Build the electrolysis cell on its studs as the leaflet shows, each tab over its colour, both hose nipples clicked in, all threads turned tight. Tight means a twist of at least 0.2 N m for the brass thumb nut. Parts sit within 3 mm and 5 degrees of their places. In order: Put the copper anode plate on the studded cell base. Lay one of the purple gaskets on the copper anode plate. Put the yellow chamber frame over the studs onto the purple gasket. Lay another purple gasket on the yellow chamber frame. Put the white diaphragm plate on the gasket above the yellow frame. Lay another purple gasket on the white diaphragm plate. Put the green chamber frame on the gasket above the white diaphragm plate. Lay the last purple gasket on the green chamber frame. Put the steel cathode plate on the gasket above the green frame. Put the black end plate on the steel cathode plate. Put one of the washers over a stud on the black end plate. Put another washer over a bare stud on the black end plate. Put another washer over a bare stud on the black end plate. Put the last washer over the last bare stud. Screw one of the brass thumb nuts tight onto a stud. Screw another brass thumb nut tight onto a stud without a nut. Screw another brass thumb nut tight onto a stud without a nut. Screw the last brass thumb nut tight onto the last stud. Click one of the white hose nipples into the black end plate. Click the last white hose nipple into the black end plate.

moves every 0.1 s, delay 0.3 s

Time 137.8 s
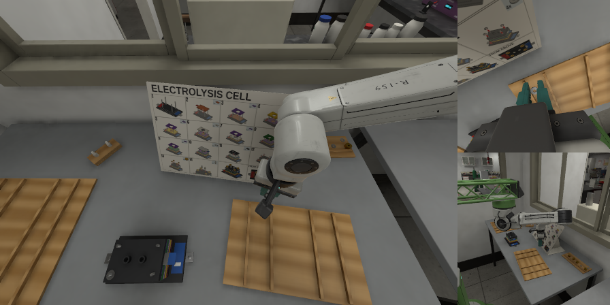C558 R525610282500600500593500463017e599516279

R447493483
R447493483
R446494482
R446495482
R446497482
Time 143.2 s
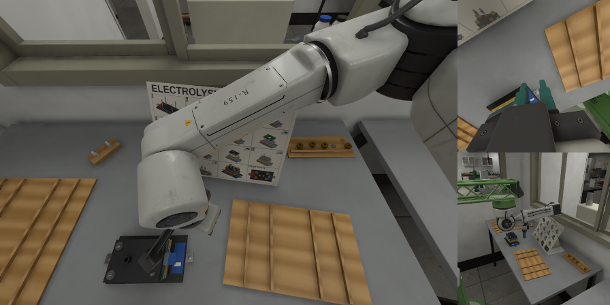C558 R485607265499600500592501461025e557520295

R552506512500501499500
R553505512
R552505513
R552506514500501500500
R551506515
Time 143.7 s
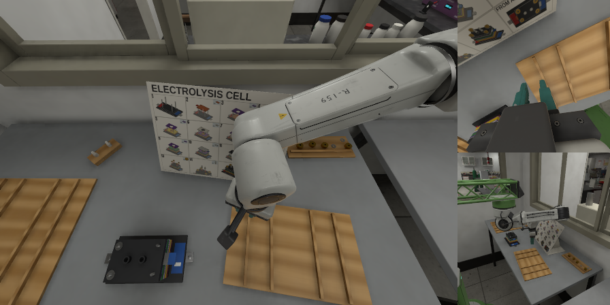C558 R514610272500600500592500460025e588517286

R550506519
R548506524
R545506528500501500500
R542506532
R540506535
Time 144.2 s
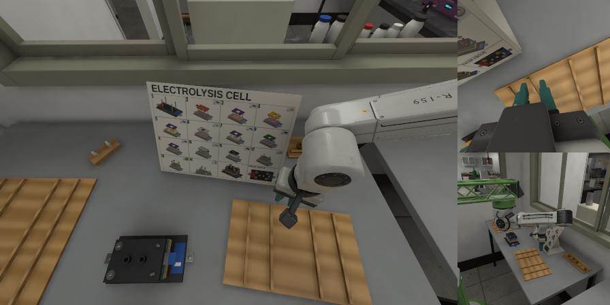C558 R542614280500600500591500459025e612512268

R539506537
R539506537500501499500
R539506537
R539506537
R538506537
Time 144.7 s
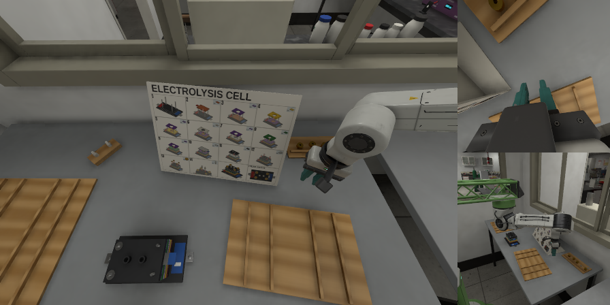C558 R565617297499600500591500458025e622514257

R538506537501501500500
R538506537
R538506536
R536505535
R531504531500501500500
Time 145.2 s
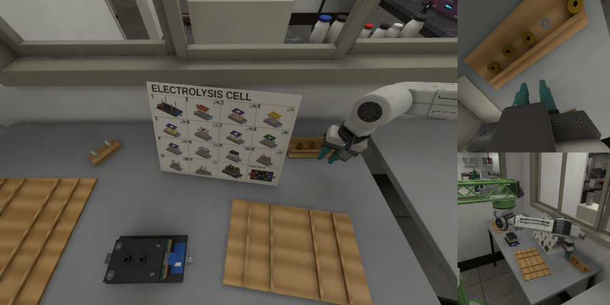C558 R586620317500600500590500457025e623521256

R523503523
R514502514
R506501506
hold
hold
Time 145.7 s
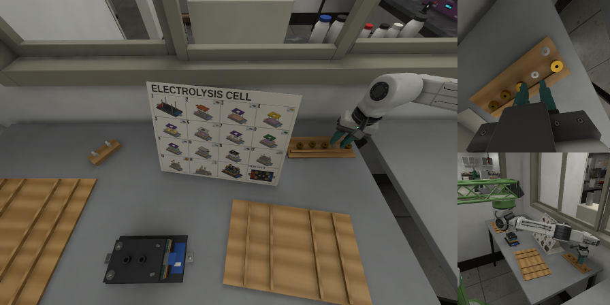C558 R604623334499600499590500456025e620531261

hold
R502504503
R503509506
R502514505
R500514502
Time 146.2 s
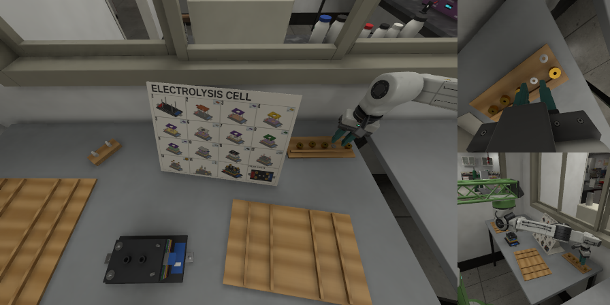C558 R606624336500600500590500456025e619531261

R500512500
R500508500
R501504500
hold
hold
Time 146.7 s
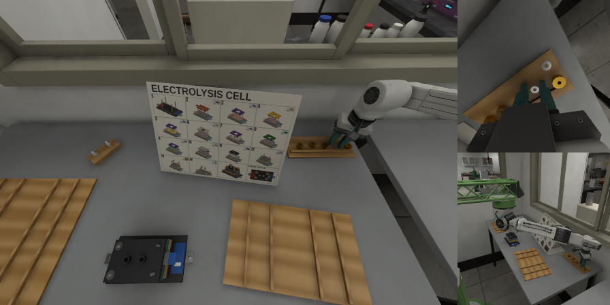C558 R607631337500600500590500456025e617537263

R500501500500500500489
hold
hold
hold
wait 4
R499496499
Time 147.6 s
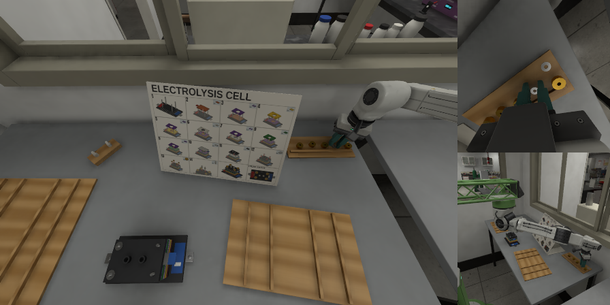C558 R607631338500600500590500456017e617537264

R499486499
R495478495
R487476487
R478481478
R470487470
R464492465
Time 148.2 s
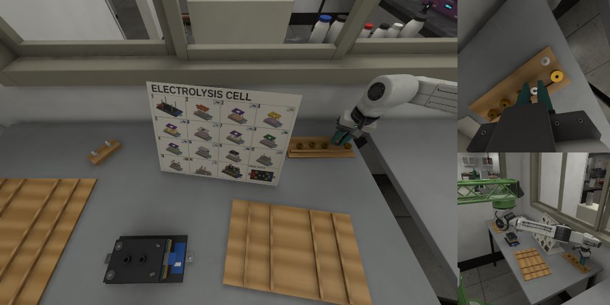C558 R605625336500600500590500456017e618533262

R462493463
R461492462
R460492462
R460493462
R460493462
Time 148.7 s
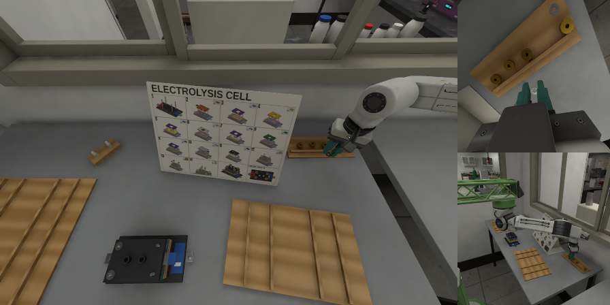C558 R587619319500600500590500456017e623522256

R460492462
R460492463
R460492463
R460493463
R458493465
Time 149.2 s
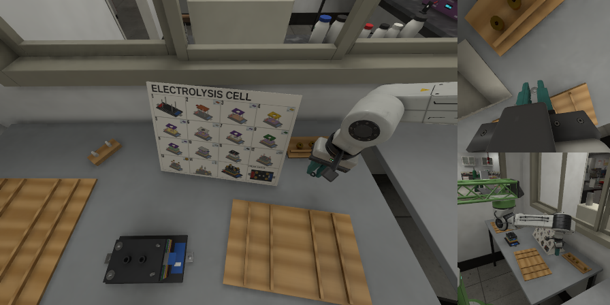C558 R565615299500600500590500456017e622513256

R456492469
R453492473
R451492478
R449493481500500500500
R448493482
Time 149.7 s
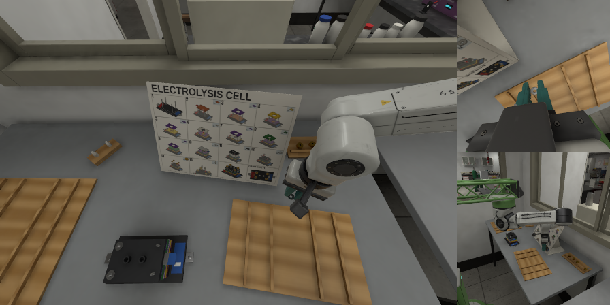C558 R542611281500600500590500456017e614509265

R448492482
R448492483
R448493484
R448494484
R448495483
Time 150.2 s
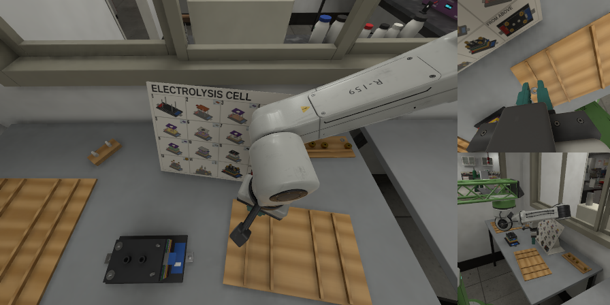C558 R515607271500600500590500456017e590512283

R448496483
R448498483
R448499483
R449500484
R450500484
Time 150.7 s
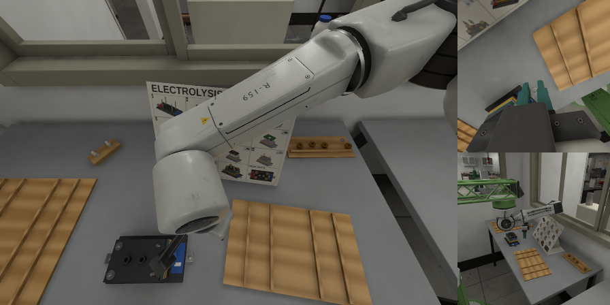C558 R486604262500600500590500456017e559516294

R457499486
R468499490
R480500494
R491500497
hold
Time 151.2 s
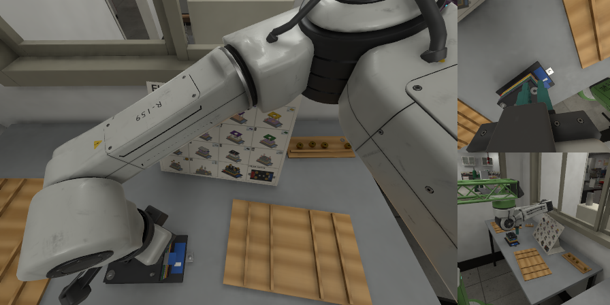C558 R461604254500600500590500456017e530520294

hold
hold
R501505500
R501510500
R500512500
R500511500
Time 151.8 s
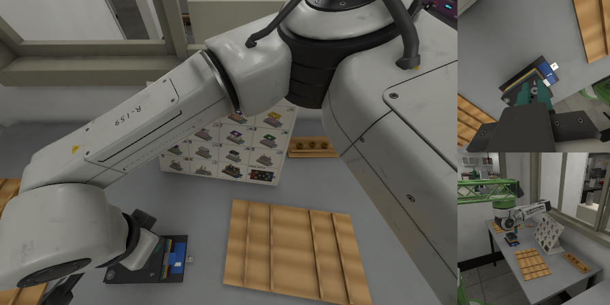C558 R457604253500600500590500456017e525521293

R500508501
R500506500
R500505500
R500504500
R500505500
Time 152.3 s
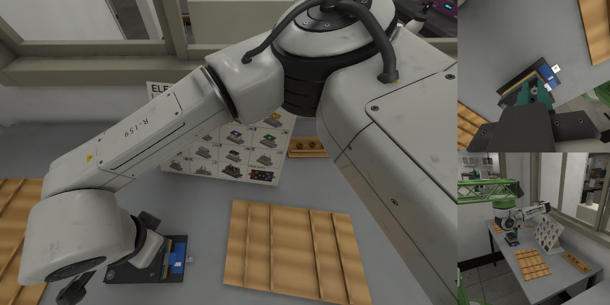C558 R457610253500600500590500456017e525524293

R500506499
R500504500
hold
hold
R501501500500500500510
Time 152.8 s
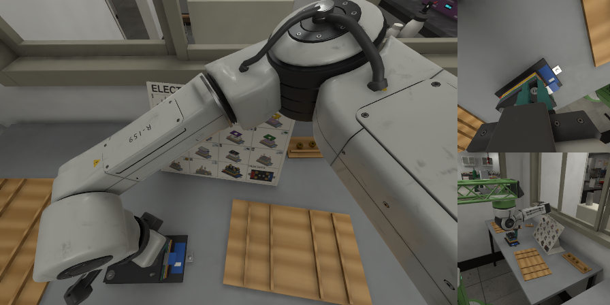C558 R457613253500600500590500456017e524526293

R500501500500500500508
hold
hold
hold
hold
R501494500
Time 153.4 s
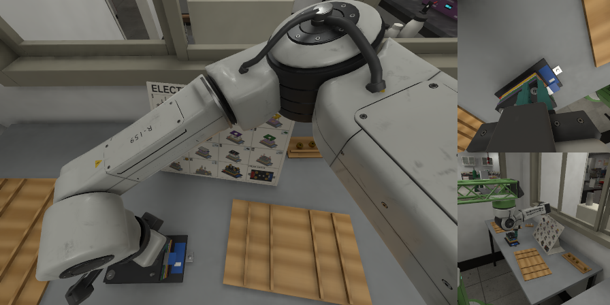C558 R457613253500600500590500456018e524526293

R502483500
R509478502
R519482506
R531489510500501500500
R542496513
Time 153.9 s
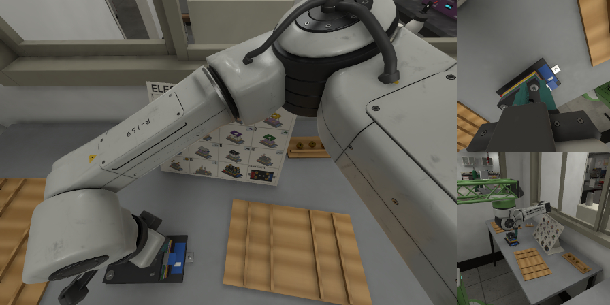C558 R458608253500600500590500456025e525524293

R548501515500501500500
R551503516500502500500
R552503516500502499500
R552504517500502499500
R552505517
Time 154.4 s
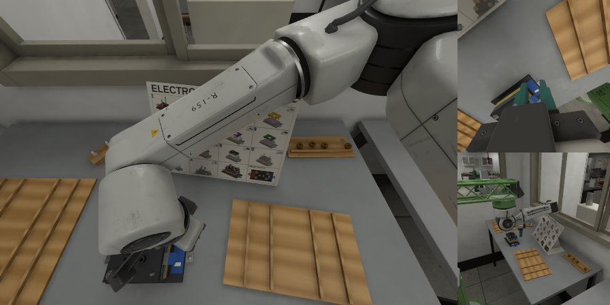C558 R478605260499600500589501455025e545518295

R552506516500502500500
R552506516500502500500
R552506516500502499500
R552505517500502499500
R551506516500502500500
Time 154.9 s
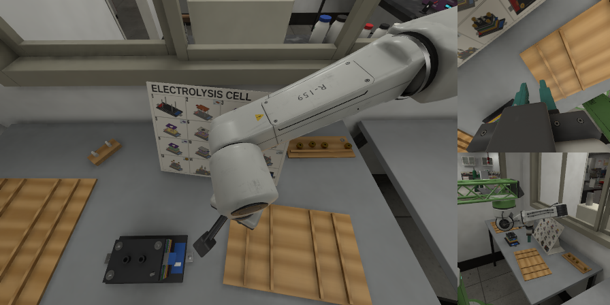C558 R506608268499600500587501451025e576515290

R551506517500502500500
R551506518
R550506521500502500500
R549506524
R546506528500502499500
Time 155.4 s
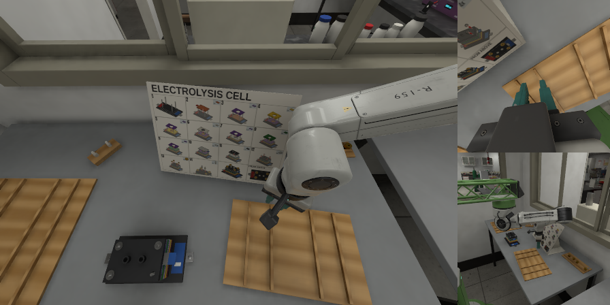C558 R535611277500600500586500448025e604511275

R543506532500502499500
R541506535500502500500
R541506536500502500500
R541506536
R540506536501502500500
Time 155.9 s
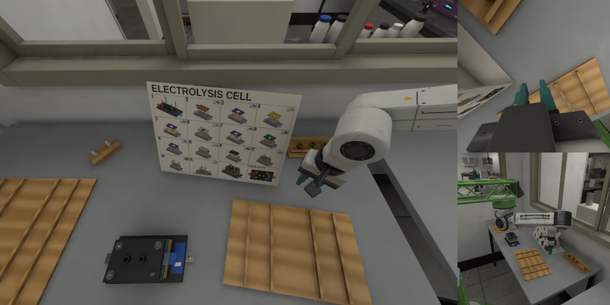C558 R560614292500600500584500445025e619510259

R540506536501502500500
R540506536500502500500
R540506536
R540506536501502499500
R540506537501502499500
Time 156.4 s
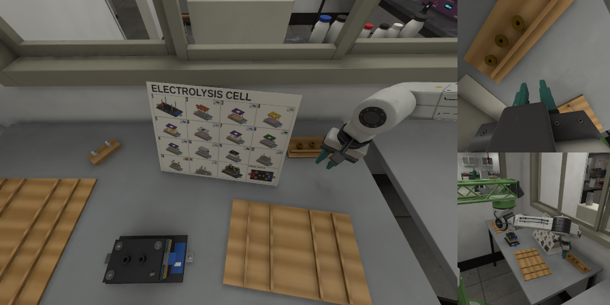C558 R582618312500600500582500443025e624517254

R539506537501502500500
R538506536
R538506535500502499500
R532505530
R524503523
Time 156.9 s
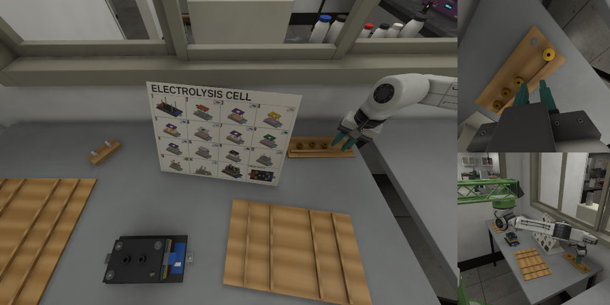C558 R604621331499600500580500440025e622527258

R515501514
R506501506
hold
hold
R501505502
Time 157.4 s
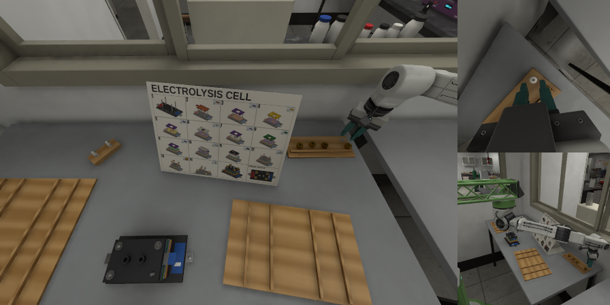C558 R618624343500600499579500439025e615536266

R502512503
R501515502
R500514501
R500510500
R500507500
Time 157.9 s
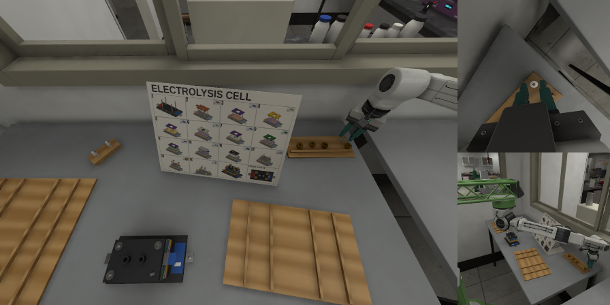C558 R618627344500600500579500439025e614538267

R501503500
hold
R500501500
hold
R500501500500500500489
hold
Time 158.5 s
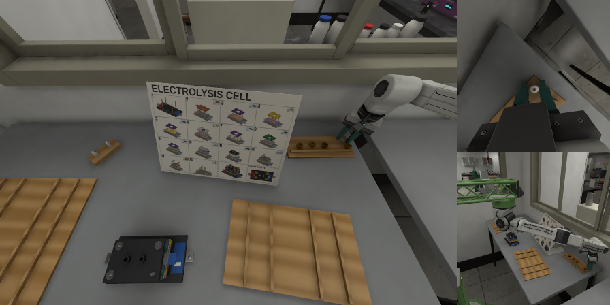C558 R618631344500600500579500439025e612542268

hold
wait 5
R500499499
R500491499
R498482498
R492477492
